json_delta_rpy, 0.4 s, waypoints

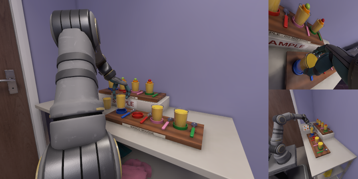R 468 238 105, 0 0 -100, 70 -71 0, 47, tips 12 8 105, 20 67 105, 5 67 105. Base. Camera -40 -154 283, 83 51 -21, 52 -85 0

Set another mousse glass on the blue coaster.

{"arm": {"position": {"x": 0.3, "y": -1.4, "z": -14.9}, "rotation": {"roll": -0.1, "pitch": 0.0, "yaw": 0.5}, "grip": 0.40, "thumb": {"thumb_x": 0.9, "thumb_y": 18.3, "thumb_z": -2.0}, "index": {"index_x": -0.9, "index_y": -8.4, "index_z": -0.9}, "middle": {"middle_x": 0.4, "middle_y": -8.3, "middle_z": -1.5}}}
